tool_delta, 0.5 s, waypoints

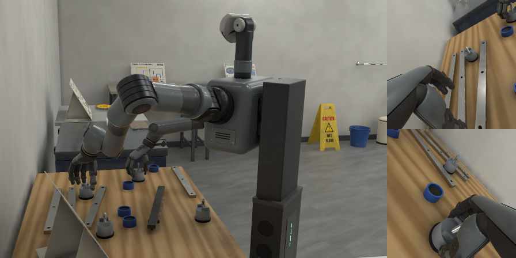R -248 675 2008, 0 100 0, -87 0 -50, 47, tips 16 14 124, 26 78 125, 6 78 125, -15 71 121. L -373 547 1501, 0 100 0, 66 0 -75, 67, tips 17 -5 124, 27 -89 125, 6 -89 125, -16 -89 121. Base. Camera 712, 1 22 98, 100 -3 0

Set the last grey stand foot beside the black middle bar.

R526483463500500518485t502514498i499491499m500495499r500500500 L500500500500500500501t500500500i500499500m500500500r500500500 B500500500
